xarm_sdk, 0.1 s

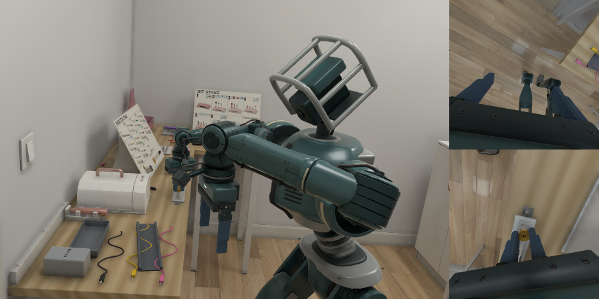R 279 -574 55, 0 0 -100, 98 18 0, 20. L 410 238 278, 0 0 -100, 0 -100 0, 110. Base. Camera 700 1053 712, -33 -90 -28, -94 32 9
right.set_servo_cartesian([279.3, -574.3, 54.7, -180.0, 0.3, 100.4])
right.set_gripper_position(151)
left.set_servo_cartesian([410.3, 238.5, 277.9, -180.0, 0.0, 0.1])
left.set_gripper_position(850)
base.move(0.0, 0.0, 0.0)

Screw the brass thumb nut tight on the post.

right.set_servo_cartesian([280.1, -573.6, 54.7, -180.4, 0.0, 74.8])
right.set_gripper_position(75)
left.set_servo_cartesian([410.4, 238.6, 277.8, -180.0, 0.0, 0.1])
base.move(-0.1, 0.0, 0.0)
